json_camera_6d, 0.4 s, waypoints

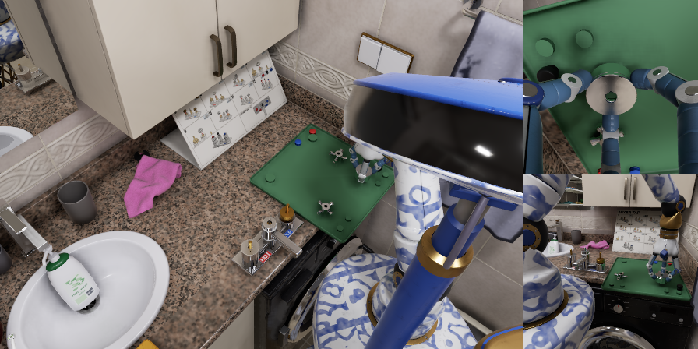R 302 -11 1338, -1 63 77, -99 10 -10, 42, tips 0 -28 146, 26 15 146, -25 15 146. Base. Camera 1071, 1 -64 -77
{"arm": {"position": [0.302, -0.011, 1.338], "rotation": [0.146, 0.768, -0.624, -0.989, 0.104, -0.103], "gripper": 0.042, "thumb": [0.000, -0.028, 0.146], "index": [0.026, 0.015, 0.146], "middle": [-0.025, 0.015, 0.146]}, "base": [0.000, 0.000, 0.000]}

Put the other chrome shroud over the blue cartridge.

{"arm": {"position": [0.194, 0.012, 1.251], "rotation": [0.215, 0.754, -0.620, -0.976, 0.158, -0.147], "gripper": 0.027, "thumb": [0.000, -0.016, 0.142], "index": [0.010, 0.005, 0.140], "middle": [-0.009, 0.006, 0.140]}, "base": [0.000, 0.000, 0.000]}
